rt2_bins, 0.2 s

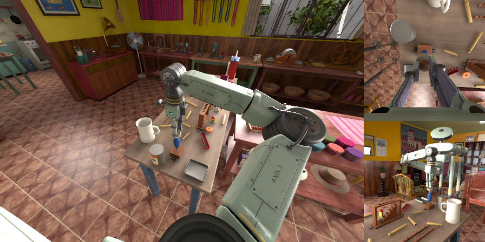R 602 202 192, 0 0 -100, 100 3 0, 21. Base. Camera 235 31 584, 71 27 -65, 36 -93 0

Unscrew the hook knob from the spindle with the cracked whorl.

0 128 128 128 127 129 210 233 128 128 128
